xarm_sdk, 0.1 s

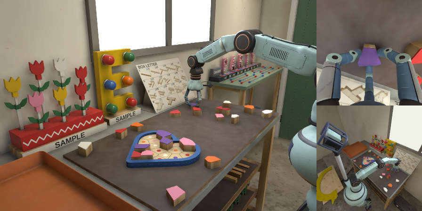R 655 -169 37, 0 1 -100, 1 100 1, 40, tips 0 -28 146, 25 14 146, -24 14 146. Base. Camera -68 1036 481, 61 -73 -31, -77 -64 -2
arm.set_servo_cartesian([654.9, -169.3, 36.9, 179.6, 0.2, 179.4])
arm.set_gripper_position(238)
arm.move_thumb(0.0, -28.0, 146.4)
arm.move_index(24.6, 14.0, 146.3)
arm.move_middle(-23.7, 13.7, 146.5)
base.move(0.0, 0.0, 0.0)

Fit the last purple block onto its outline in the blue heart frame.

arm.set_servo_cartesian([654.9, -169.3, 38.0, 179.6, 0.2, 179.7])
arm.set_gripper_position(149)
arm.move_thumb(0.0, -22.1, 144.4)
arm.move_index(18.5, 10.7, 144.1)
arm.move_middle(-17.7, 10.1, 144.3)
base.move(0.0, 0.2, 0.0)
